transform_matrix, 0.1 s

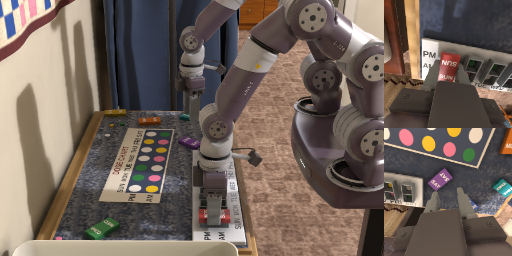R 426 -216 888, 1 0 -100, 35 -94 0, 41. L 377 218 832, 0 0 -100, -1 -100 0, 36. Base. Camera 430 1117 1466, 0 -90 -43, -100 0 0
right matrix: 0.936 0.353 0.007 0.426 0.353 -0.936 -0.001 -0.216 0.006 0.004 -1.000 0.888; gripper: 0.041
left matrix: 1.000 -0.008 0.002 0.377 -0.008 -1.000 0.001 0.218 0.002 -0.001 -1.000 0.832; gripper: 0.036
base: 0.000 0.000 0.000

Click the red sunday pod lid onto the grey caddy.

right matrix: 0.936 0.353 0.007 0.426 0.353 -0.936 -0.001 -0.216 0.006 0.003 -1.000 0.888
left matrix: 1.000 -0.008 0.001 0.377 -0.008 -1.000 0.001 0.218 0.001 -0.001 -1.000 0.822; gripper: 0.026
